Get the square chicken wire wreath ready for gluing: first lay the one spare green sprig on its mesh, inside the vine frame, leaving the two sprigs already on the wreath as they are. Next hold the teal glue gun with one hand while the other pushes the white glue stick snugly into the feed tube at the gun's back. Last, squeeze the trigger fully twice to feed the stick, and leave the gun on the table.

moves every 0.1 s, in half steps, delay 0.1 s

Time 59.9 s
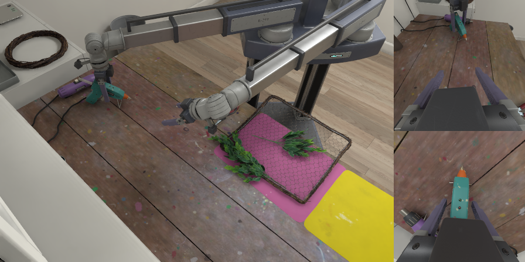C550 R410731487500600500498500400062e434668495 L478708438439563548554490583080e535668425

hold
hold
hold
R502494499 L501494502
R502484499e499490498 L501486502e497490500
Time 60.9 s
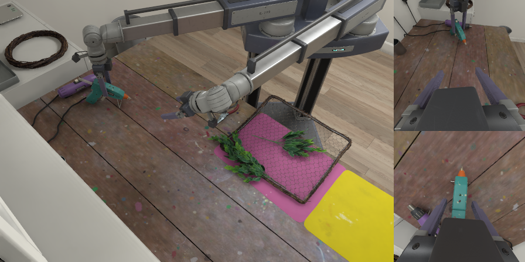C550 R410722487500600500498500400062e434660495 L477698438438562548554490583080e535660425

R500438500e499456498 L502444499e499456498
R503438500e499456498 L503446500e500456500
R503438500e499456498 L503448500e500456500
R503444500e499456498 L503452500e496456501
R502456499e499462498 L502466499e494462502
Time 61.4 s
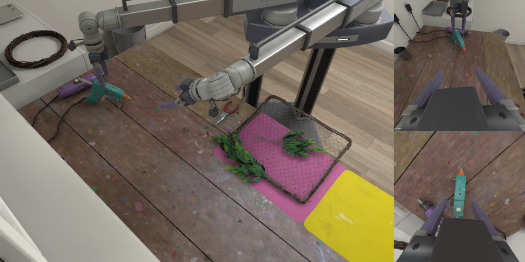C550 R410709488500600500498500400062e434648495 L478685438438562548554489583080e535648424

L500482500
hold
hold
R501496502 L503498500
hold
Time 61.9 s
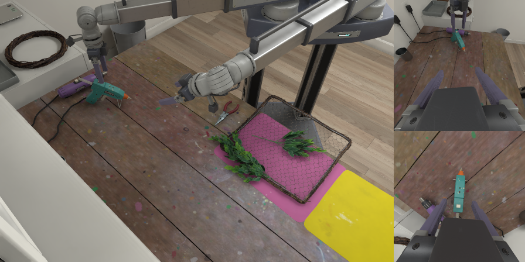C550 R410706487500600500498500400062e434643495 L477683438439563548554490583080e535643425

L503496500
hold
hold
hold
hold
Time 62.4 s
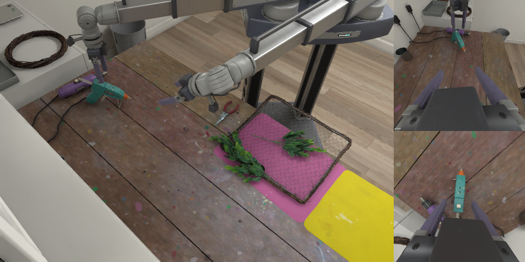C550 R410706488500600500498500400062e434643495 L477683438439563548554490583080e535643425

hold
hold
hold
hold
hold
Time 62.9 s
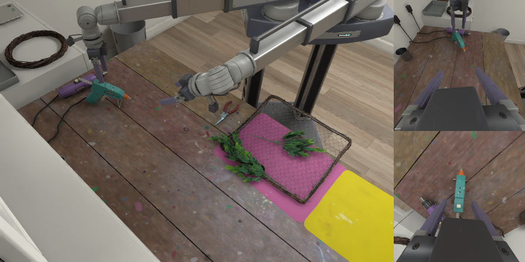C550 R410706488500600500498500400062e434643495 L477683438439563548554490583080e535643425

done
